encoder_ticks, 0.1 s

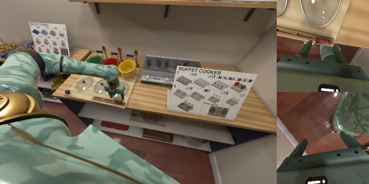R joints 28 29 -128 53 -118 20 -128, 84 -324 558, -26 0 -97, -1 100 0, 110. L joints 77 69 -102 110 96 -79 84, 378 360 932, 0 1 -100, 27 -96 -1, 70. Torso joints 428. Base. Head 30 50. Camera 105 39 1461, 56 32 -77, 50 -87 0
2372,2379,596,2646,707,2281,588,110,2920,2831,888,3297,3136,1149,2999,70,428,0,0,2048,2390,2617

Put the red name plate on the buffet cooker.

2372,2379,596,2646,707,2281,588,110,2915,2828,887,3294,3131,1155,2998,70,428,0,0,2048,2390,2617
